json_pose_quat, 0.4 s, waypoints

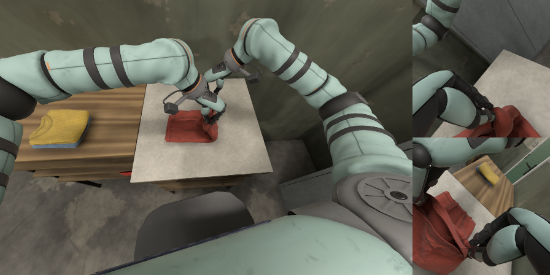R 492 -134 135, 0 2 -100, 25 97 2, 0, tips 13 31 105, 19 42 105, 4 41 105. L 386 -108 134, 0 2 -100, 25 97 2, 0, tips 13 -30 105, 18 -42 105, 2 -39 106. Base. Head -14 52. Camera 154 -19 485, 45 -15 -88, -24 -97 4
{"right": {"position": [0.492, -0.134, 0.135], "rotation": [0.001, 0.127, 0.992, 0.009], "gripper": 0.000, "thumb": [0.013, 0.031, 0.105], "index": [0.019, 0.042, 0.105], "middle": [0.004, 0.041, 0.105]}, "left": {"position": [0.386, -0.108, 0.134], "rotation": [0.002, -0.128, -0.992, -0.010], "gripper": 0.000, "thumb": [0.013, -0.030, 0.105], "index": [0.018, -0.042, 0.105], "middle": [0.002, -0.039, 0.106]}, "base": [0.000, 0.000, 0.000], "head": [-0.243, 0.908]}

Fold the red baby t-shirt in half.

{"right": {"position": [0.497, -0.120, 0.133], "rotation": [0.000, 0.127, 0.992, 0.003], "thumb": [0.015, 0.053, 0.095], "index": [0.016, 0.027, 0.099], "middle": [0.004, 0.034, 0.101]}, "left": {"position": [0.391, -0.094, 0.133], "rotation": [0.003, -0.129, -0.992, -0.004], "thumb": [0.015, -0.053, 0.096], "index": [0.016, -0.027, 0.099], "middle": [0.004, -0.031, 0.101]}, "head": [-0.243, 0.907]}
